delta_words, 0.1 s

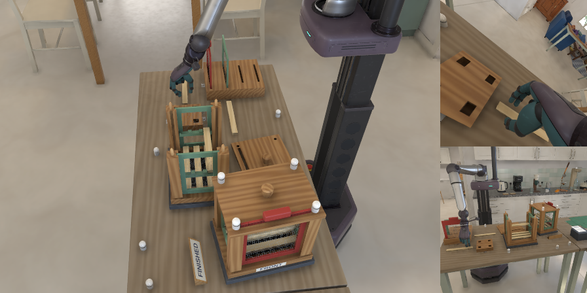R -150 1043 1333, 19 98 1, -98 19 -8, 32, tips 15 23 124, 24 70 125, 6 70 126, -10 40 66, -22 39 59. Base. Camera 1915, 0 72 70, 100 0 0

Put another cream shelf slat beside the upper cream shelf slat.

R left 1 down 26 away 1 tipaway 0 close 1t500500500i500500500m500500500r500500500l500500500
